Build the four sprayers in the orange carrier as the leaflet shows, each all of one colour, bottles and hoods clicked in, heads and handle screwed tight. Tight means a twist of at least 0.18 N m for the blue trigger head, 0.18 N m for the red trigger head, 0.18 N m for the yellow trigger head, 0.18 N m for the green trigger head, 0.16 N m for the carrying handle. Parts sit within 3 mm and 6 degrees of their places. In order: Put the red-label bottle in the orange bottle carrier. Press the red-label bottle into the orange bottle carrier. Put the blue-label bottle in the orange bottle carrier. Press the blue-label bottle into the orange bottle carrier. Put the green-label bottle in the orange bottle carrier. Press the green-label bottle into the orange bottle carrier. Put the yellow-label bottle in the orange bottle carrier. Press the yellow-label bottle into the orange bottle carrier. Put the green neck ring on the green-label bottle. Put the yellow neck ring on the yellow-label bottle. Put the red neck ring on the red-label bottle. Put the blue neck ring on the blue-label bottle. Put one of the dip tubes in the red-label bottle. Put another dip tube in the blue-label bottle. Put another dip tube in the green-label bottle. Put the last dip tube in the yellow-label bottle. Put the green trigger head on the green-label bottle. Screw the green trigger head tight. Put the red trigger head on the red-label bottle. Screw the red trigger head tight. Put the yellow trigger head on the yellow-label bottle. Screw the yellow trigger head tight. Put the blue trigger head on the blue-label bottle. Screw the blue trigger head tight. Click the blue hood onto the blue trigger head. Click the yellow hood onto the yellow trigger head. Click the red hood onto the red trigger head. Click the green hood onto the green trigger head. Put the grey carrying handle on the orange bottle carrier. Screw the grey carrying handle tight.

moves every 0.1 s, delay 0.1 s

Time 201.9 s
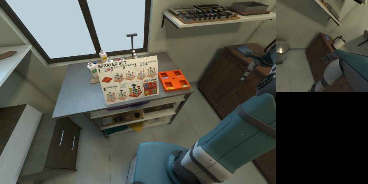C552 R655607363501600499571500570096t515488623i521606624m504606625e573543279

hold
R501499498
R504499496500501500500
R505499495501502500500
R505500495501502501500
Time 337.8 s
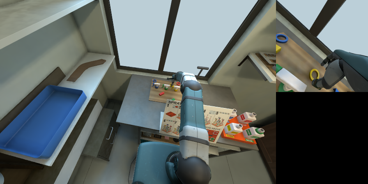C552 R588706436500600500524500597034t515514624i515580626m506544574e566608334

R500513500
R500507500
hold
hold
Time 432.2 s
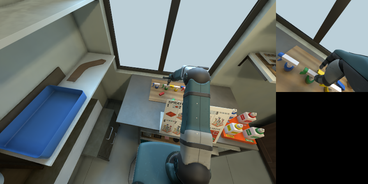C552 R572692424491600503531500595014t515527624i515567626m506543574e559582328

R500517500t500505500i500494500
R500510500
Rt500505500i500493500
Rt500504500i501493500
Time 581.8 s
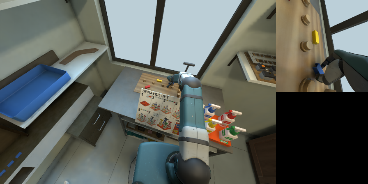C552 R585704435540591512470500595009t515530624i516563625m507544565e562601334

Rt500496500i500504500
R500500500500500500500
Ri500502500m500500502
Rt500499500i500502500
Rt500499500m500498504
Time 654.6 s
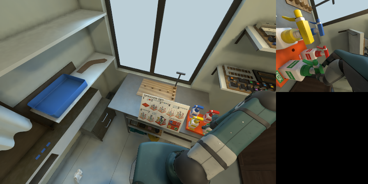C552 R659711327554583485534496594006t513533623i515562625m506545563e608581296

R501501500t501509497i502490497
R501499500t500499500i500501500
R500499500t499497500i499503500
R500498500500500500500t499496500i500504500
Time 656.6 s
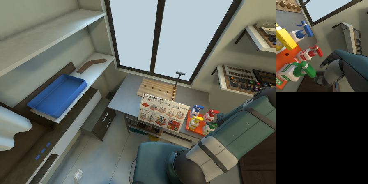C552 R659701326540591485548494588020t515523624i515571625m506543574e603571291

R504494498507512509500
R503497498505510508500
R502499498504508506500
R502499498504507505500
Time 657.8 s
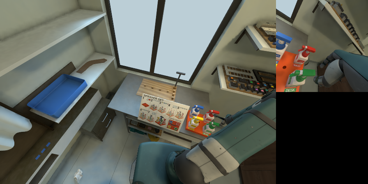C552 R661698324505600497582498557020t515523624i515571625m506543574e603567286

R501497498503507504500
R501498498502505503500
hold
hold
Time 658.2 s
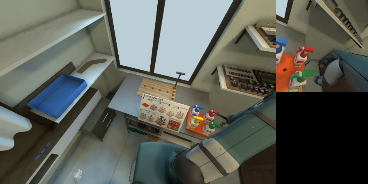C552 R661697323500600500587500550020t515523624i515571625m506543574e603566285

hold
B503500500
B514500500
R500500501 B529500500
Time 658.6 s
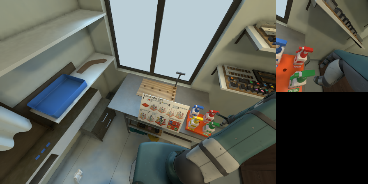C552 R661697324500600500587500550020t515523624i515571625m506543574e603566286

B543500500
B550500501
B549500501
B539500501
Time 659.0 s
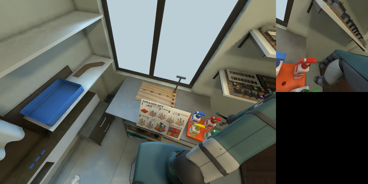C553 R661697323500600500587500550020t515523624i515571625m506543574e602566282

B523500500
hold
hold
hold
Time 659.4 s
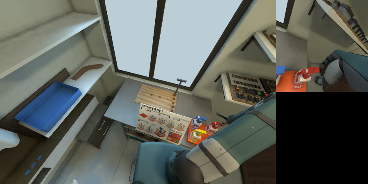C552 R661697323500600500587500550020t515523624i515571625m506543574e603566285

hold
hold
hold
hold
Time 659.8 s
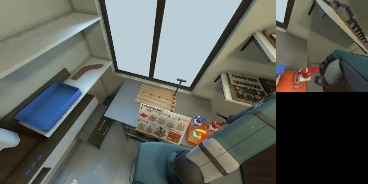C552 R661697323500600500587500550020t515523624i515571625m506543574e603566285

R493497508500498500500
R485493519500495500500
R476489529500492500500
R470486535500490500500
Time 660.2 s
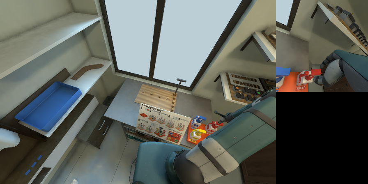C552 R657695328500600500584500554020t515523624i515571625m506543574e601565287

R467485540500489500500
R467486543500489500500
R467487545500489500500
R467489546500489501500
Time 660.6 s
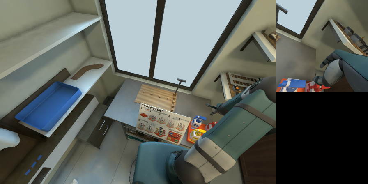C552 R644689345500600500575500567020t515523624i515571625m506543574e592561292

R468490547500489500500
R469491547500489500500t500501500i500499500
R472493545500490500500t500501500
R476495542500492500500t500500501
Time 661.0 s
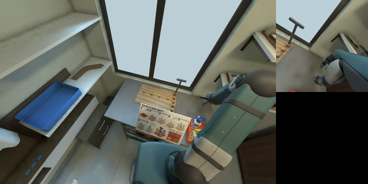C552 R632685363500600499563501578019t515523624i516571625m506543574e585560299

R482498532501494500500t500499500
R488500522501496500500
R491499518500497500500
R490499520500497500500
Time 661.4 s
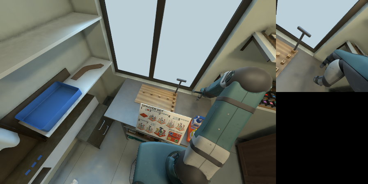C552 R625684375500600499556500583019t515523624i516571625m506543574e581562304

R486500531500495500500
R483500542500494500500t500501500
R483499549500493500500
R483499552501493500500
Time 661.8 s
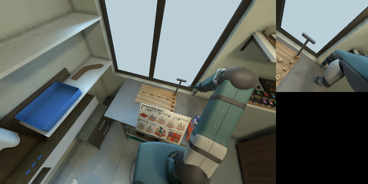C552 R620684390500600499550501587019t515523624i516570625m506543574e579566309

R485498553501493500500
R486498554501494500500
R488497554501495500500
R489497554501495500500
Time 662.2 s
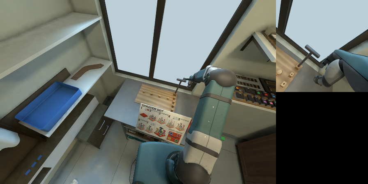C552 R614683412500600499541501591019t515524624i516570625m506543574e576576319

R491498552501495500500
R492500548501496500500
R494504535501497500500
R496508521
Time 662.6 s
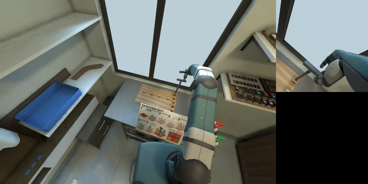C552 R610683432500600499535501593019t515524624i516570625m506543574e575593328

R499506509
hold
hold
hold
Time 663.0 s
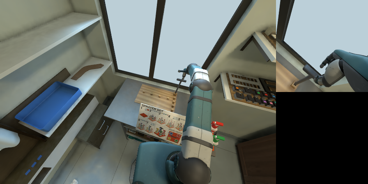C552 R610685436500600500535500594019t515524624i516570625m506543574e574602330

R500500500
R500502500
R500510500
R500519500
R500521500
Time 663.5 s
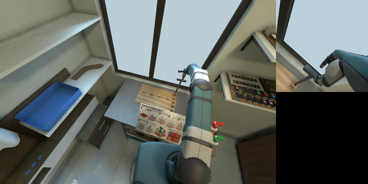C552 R610686436500600500535500594019t515524624i516570625m506543574e574603331

R499518499t500504500i500495500
R499510499
Rt500504500i500495500
Rt500504500i500495500
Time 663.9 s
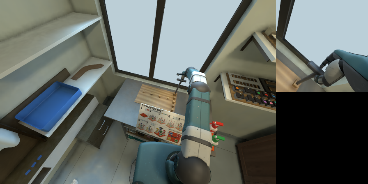C552 R609693436500600500535500594014t515526624i516567626m506543574e574607331

Rt500504500i500495500
Rt500504500i500494500
Rt500499500i500498500
Rt500503499i500495498
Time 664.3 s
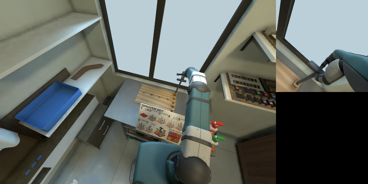C552 R609693436500600500535500594008t515530624i516562626m506543574e574607331

Rt501508498i501492497m500500497
Rt501511497i501491497
R500500500500498499500t501511497m500500497
R500500500498493495500t501511497i502491497m500500497
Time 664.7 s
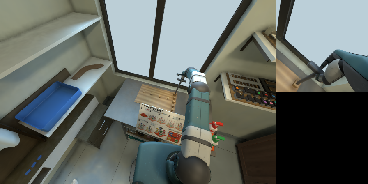C552 R609693436500600500535500594007t515530624i516560625m506543571e574607331

R499501501497486491500m500500497
R497501501497481487500m500500497
R496501500498479484500
R496501499499478483500m500500497
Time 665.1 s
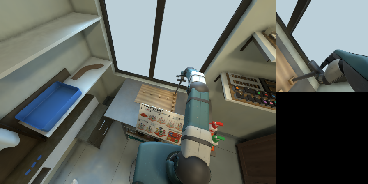C552 R609694436516599498514500599007t515531624i516561625m507544568e574608332

R497501499500478482500
R497502498501479481500m500500497
R497502498503481481500
R498502498504484483500
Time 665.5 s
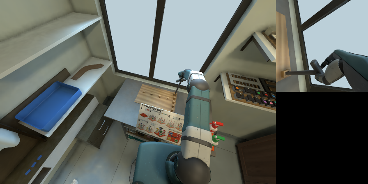C552 R609694436541591507482500598007t515531624i516561625m507544565e572602331

R498502498503487485500t501508498i501493498m500501499
R499501499502492491500t500502500i500498500m500501500
Rt500498500i500501500m500500501
Rt500496500i500503500
